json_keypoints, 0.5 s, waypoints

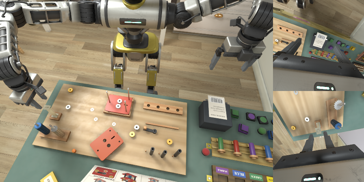R 468 -350 164, 0 0 -100, 99 -10 0, 34. L 329 379 272, 0 0 -100, 0 100 0, 110. Base. Camera 758 60 742, -53 -4 -84, -7 100 0
{"right": {"points": [468.4, -349.7, 283.9, 441.4, -346.9, 163.9, 495.5, -352.5, 163.9]}, "left": {"points": [329.3, 378.9, 391.6, 329.4, 443.9, 271.6, 329.5, 313.9, 271.6]}, "base": [0.0, 0.0, 0.000]}

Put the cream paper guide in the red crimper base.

{"right": {"points": [468.6, -349.7, 272.2, 452.3, -348.2, 152.1, 485.4, -352.0, 152.2]}, "left": {"points": [329.3, 378.8, 391.2, 329.3, 443.9, 271.3, 329.4, 313.9, 271.2]}, "base": [-0.1, 0.0, 0.000]}
